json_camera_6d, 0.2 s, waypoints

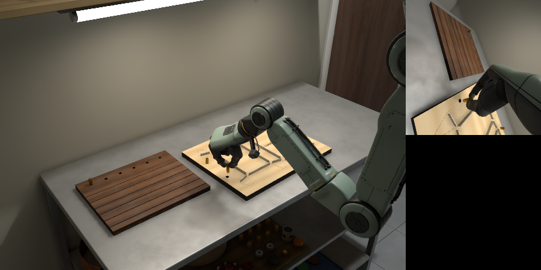R 75 87 1291, 12 65 75, -94 -17 30, 0, tips 20 42 148, 22 66 151, 8 53 80, -13 50 71. Camera 798, -1 -86 -50
{"arm": {"position": [0.075, 0.087, 1.291], "rotation": [-0.327, 0.739, -0.590, -0.937, -0.171, 0.304], "gripper": 0.000, "thumb": [0.020, 0.042, 0.148], "index": [0.022, 0.066, 0.151], "middle": [0.008, 0.053, 0.080], "ring": [-0.013, 0.050, 0.071]}}

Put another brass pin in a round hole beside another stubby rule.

{"arm": {"position": [0.075, 0.093, 1.293], "rotation": [-0.326, 0.739, -0.590, -0.937, -0.171, 0.304], "gripper": 0.000, "thumb": [0.020, 0.046, 0.147], "index": [0.023, 0.061, 0.149], "middle": [0.008, 0.053, 0.080], "ring": [-0.014, 0.050, 0.071]}}
